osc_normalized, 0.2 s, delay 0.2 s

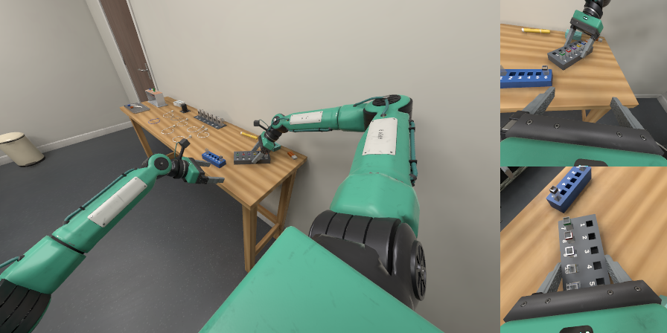R 569 -585 21, 40 42 -82, 72 -69 0, 79. L 565 -338 72, -16 -84 -52, -98 19 1, 110. Camera 114 -67 504, 53 -57 -62, -73 -68 0

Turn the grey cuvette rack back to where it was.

[0.004, 0.002, 0.009, 0.007, 0.002, 0.000, -0.26, 0.000, 0.001, 0.000, 0.000, 0.000, 0.000, -0.99]
